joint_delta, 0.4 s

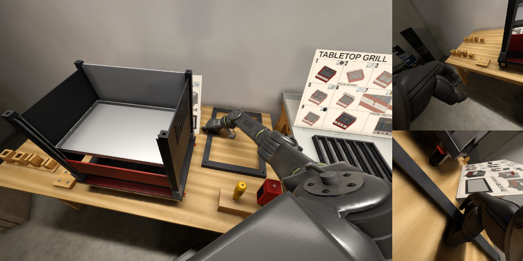R joints 36 37 -32 38 104 -48 -96, 586 -384 2, 25 2 -97, 64 74 19, 27, tips 13 12 90, 13 67 91, 5 37 62, -9 33 55, -18 33 50. L joints -40 53 51 123 74 -67 24, 372 439 254, 9 -34 -94, -97 -25 0, 23, tips 13 -21 104, 18 -57 105, 3 -56 105, -10 -58 102, -23 -59 92. Torso joints 654. Base. Head -29 49. Camera 119 -37 682, 57 -32 -75, -49 -87 0

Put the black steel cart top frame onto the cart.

R501496503492503498491491t501506500i501491500m500500500r500500499l500500499 L500501500500500500501499t500500500i500500500 B500500500
